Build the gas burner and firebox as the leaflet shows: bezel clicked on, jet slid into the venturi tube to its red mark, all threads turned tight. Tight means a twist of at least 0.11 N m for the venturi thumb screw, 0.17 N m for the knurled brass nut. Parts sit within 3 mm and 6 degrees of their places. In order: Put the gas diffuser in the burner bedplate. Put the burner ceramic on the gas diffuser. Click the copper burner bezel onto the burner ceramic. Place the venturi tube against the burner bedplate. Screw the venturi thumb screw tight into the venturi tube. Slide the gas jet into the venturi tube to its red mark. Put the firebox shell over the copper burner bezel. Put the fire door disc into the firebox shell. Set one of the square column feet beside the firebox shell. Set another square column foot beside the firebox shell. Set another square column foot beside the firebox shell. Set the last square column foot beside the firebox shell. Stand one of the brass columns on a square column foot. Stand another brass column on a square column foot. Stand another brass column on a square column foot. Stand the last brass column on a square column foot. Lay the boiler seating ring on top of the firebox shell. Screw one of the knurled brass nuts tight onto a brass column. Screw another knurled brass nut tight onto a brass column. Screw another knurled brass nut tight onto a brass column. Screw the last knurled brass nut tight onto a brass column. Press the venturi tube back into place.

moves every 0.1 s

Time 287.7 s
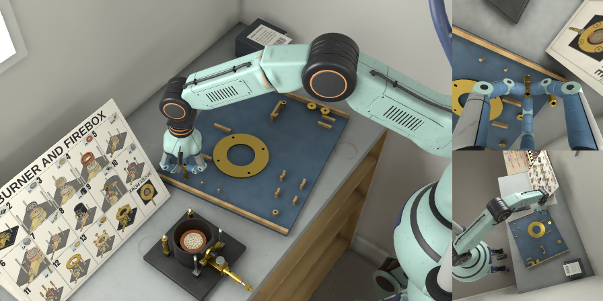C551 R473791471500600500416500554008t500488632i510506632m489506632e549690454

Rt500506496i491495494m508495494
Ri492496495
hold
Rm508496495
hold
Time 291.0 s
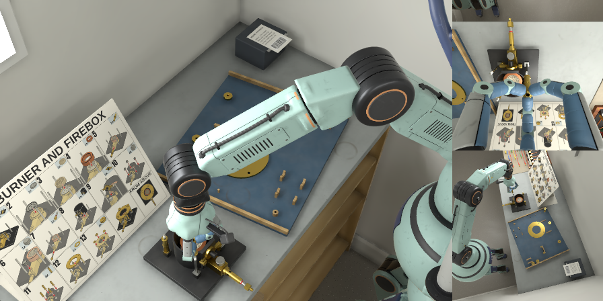C551 R483763401501600500407501463007t500488631i510505632m490506631e561670421

hold
hold
hold
hold
R500500501
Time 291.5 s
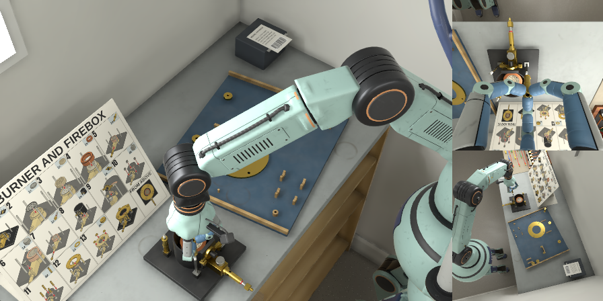C551 R483763401501600500407500463007t500488631i510505632m490506631e561670421

R500502501500500499500
R500503501
R500504501500500499500
R500505501
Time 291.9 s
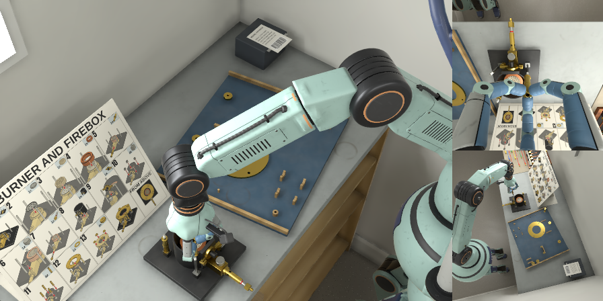C551 R483764402502600500407502463007t500488631i510505632m490506631e560671422

R500505500
R500505500
R500506500
R500506500
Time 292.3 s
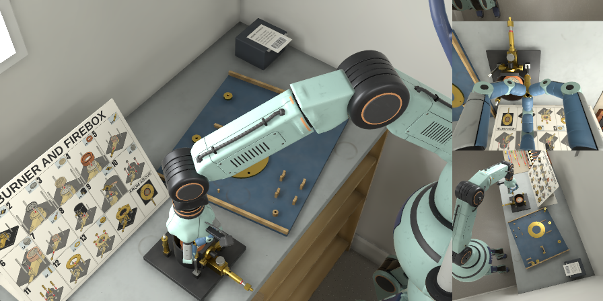C551 R483767402502600500407502463007t500488631i510505632m490506631e559671421

R500505500
R500505500
R500505500
R500506500
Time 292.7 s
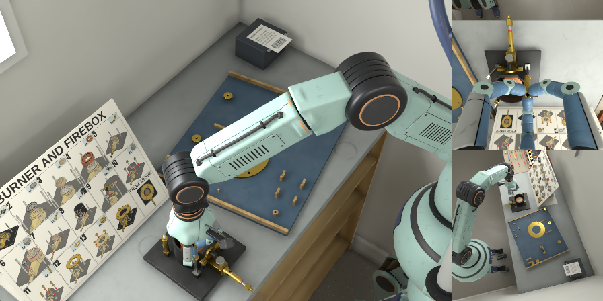C551 R483769402502600500407502463007t500488631i510505632m490506631e558672421

R501506500
R501505500t500504498i492498495m508495494
R500503500
R500500500
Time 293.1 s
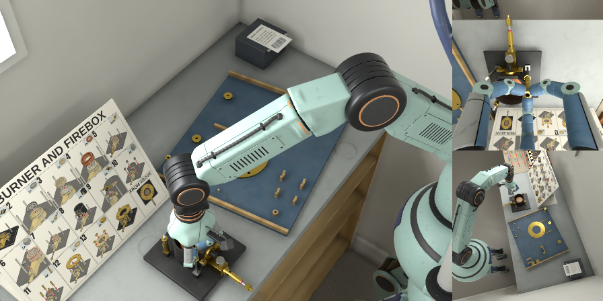C551 R483771402502600500407502463007t500488632i509506631m489506631e558673421

hold
hold
hold
hold
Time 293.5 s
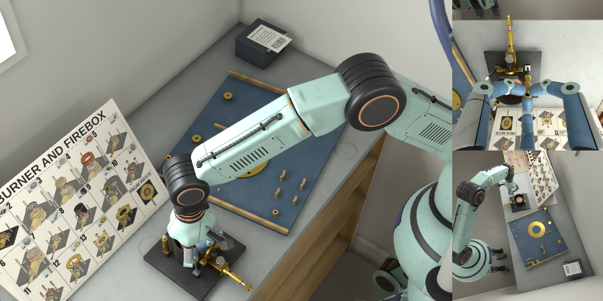C551 R483770402502600500407502463007t500488632i509506631m489506631e558673421

hold
R500500499
R500501498
hold
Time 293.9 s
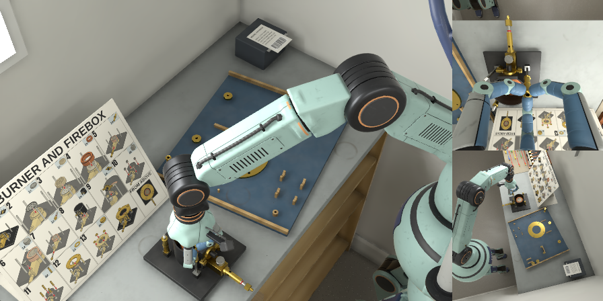C551 R483771401502600500407502463007t500488632i509506631m489506631e558673421

R500501500
R500501501t500502499i495498497m506497496
hold
R500500502
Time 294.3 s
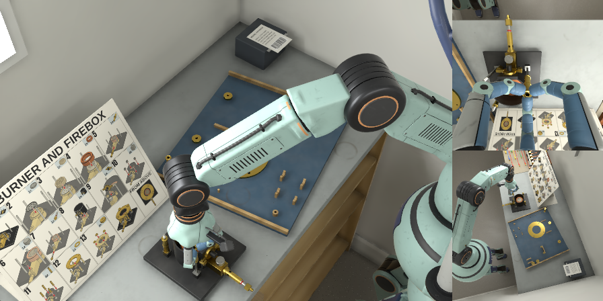C551 R483771401502600500407502463008t500488632i509506632m489506631e558673421

hold
R500499500
R500499498
hold
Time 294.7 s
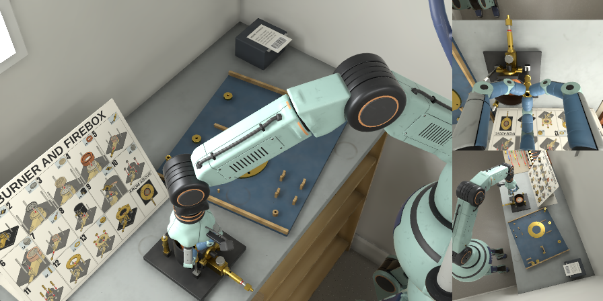C551 R483771401502600500407502463008t500488632i509506632m489506631e558673421

hold
hold
hold
R500501500
R500502500
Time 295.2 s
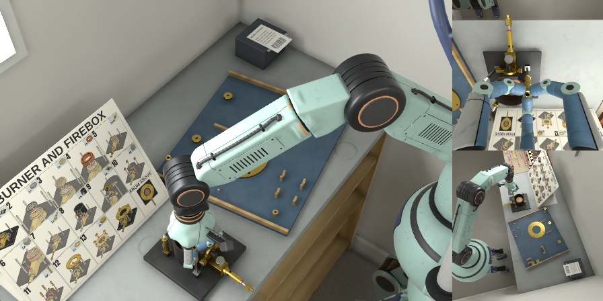C551 R483771401502600500407502463008t500488632i509506632m489506631e558673421

R500502500
hold
hold
hold
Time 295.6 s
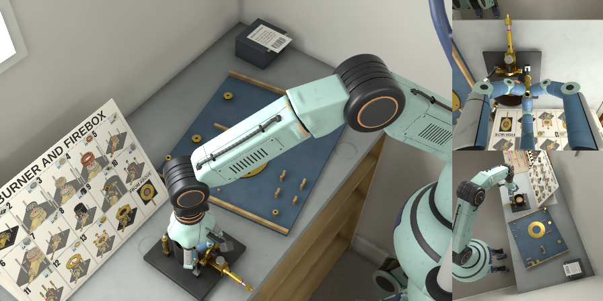C551 R483772401502600500407502463008t500488632i509506632m489506631e558673421

R500507500
R500514500
R500518500
R500519500
